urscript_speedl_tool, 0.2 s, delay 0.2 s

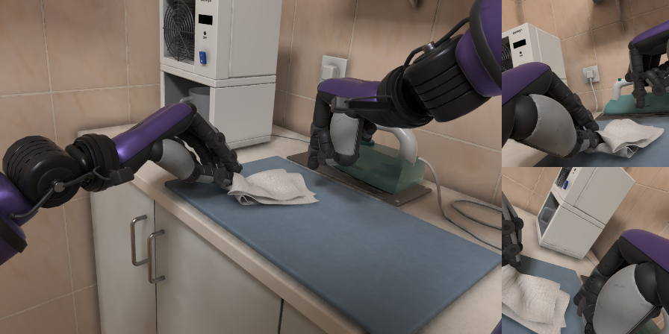R 150 282 771, -18 91 37, -19 -40 90, 0, tips 37 77 141, 30 82 217, 11 76 130, -17 70 116, -39 68 105. L -27 310 760, 71 60 38, -17 67 -72, 0, tips 25 -69 219, 36 -92 220, 7 -88 219, -22 -88 212, -48 -91 192. Camera 1204, 3 37 93, 100 -7 0

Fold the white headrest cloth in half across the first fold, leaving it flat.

speedl(in_tool([0.000, 0.000, 0.000, 0.00, 0.00, 0.00]), a=5) # right
rq_move(255) # right
set_thumb([0.000, 0.000, 0.000]) # right
set_index([0.000, 0.000, 0.000]) # right
set_middle([0.000, 0.000, 0.000]) # right
set_ring([0.000, 0.000, 0.000]) # right
set_little([0.000, 0.000, 0.000]) # right
speedl(in_tool([0.002, -0.006, 0.000, 0.00, 0.00, 0.00]), a=5) # left
rq_move(255) # left
set_thumb([-0.006, 0.022, 0.009]) # left
set_index([0.002, -0.017, 0.006]) # left
set_middle([-0.003, -0.015, 0.003]) # left
set_ring([0.000, -0.015, 0.000]) # left
set_little([0.000, -0.010, 0.000]) # left
